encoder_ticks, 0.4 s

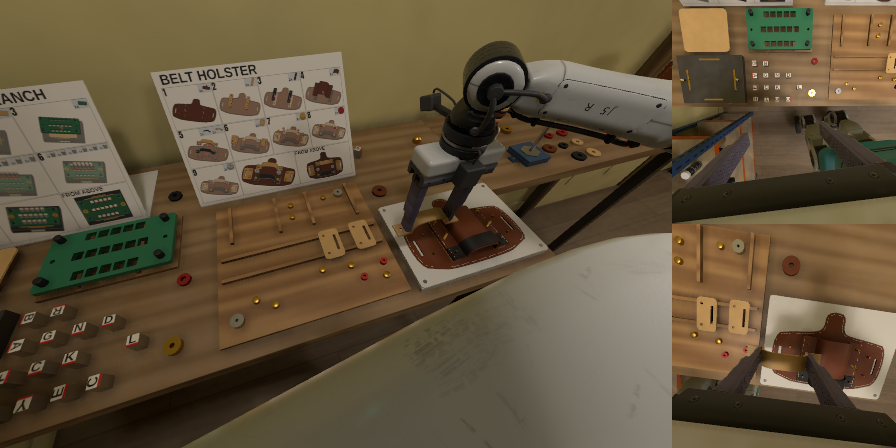R joints 76 79 -72 127 -89 95 56, 344 -332 89, 0 1 -100, -14 -99 -1, 80. L joints 142 68 -100 117 127 -114 56, 300 309 314, 0 0 -100, 0 -100 0, 128. Torso joints 369. Base. Head -25 52. Camera 138 -32 473, 56 -26 -79, -43 -90 0
2914,2943,1226,3489,1032,3125,2682,80,3668,2824,907,3382,3489,748,2680,128,369,0,0,2048,1759,2638

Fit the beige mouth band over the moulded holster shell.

2882,3059,1236,3374,1030,3093,2454,71,3668,2824,907,3382,3488,748,2679,128,369,0,0,2048,1761,2637
